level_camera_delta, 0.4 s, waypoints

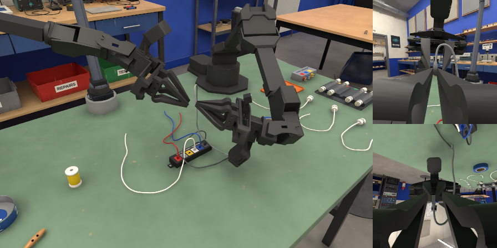R 0 283 514, 84 51 -18, 14 11 98, 20. L 35 295 506, -96 -23 16, 15 8 99, 5. Camera 1268, 1 56 83, 100 -1 0

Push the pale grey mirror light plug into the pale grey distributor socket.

R515490494502501505501 L500500500500500500495
